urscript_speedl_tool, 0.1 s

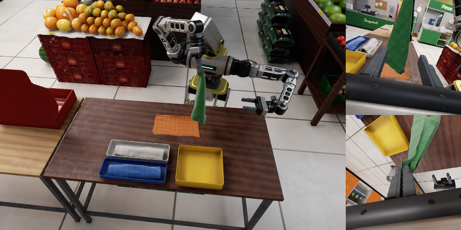R 138 699 991, 13 90 -42, 38 34 86, 2. L 408 910 963, -99 -8 10, 10 0 99, 58. Base. Camera 1159, 0 72 69, 100 0 0

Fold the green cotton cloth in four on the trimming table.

speedl(in_tool([0.006, -0.012, -0.001, -0.05, 0.00, 0.54]), a=5) # right
rq_move(255) # right
speedl(in_tool([-0.003, -0.007, 0.042, 0.00, 0.00, 0.00]), a=5) # left
rq_move(122) # left
set_base([0.000, 0.000, 0.00])
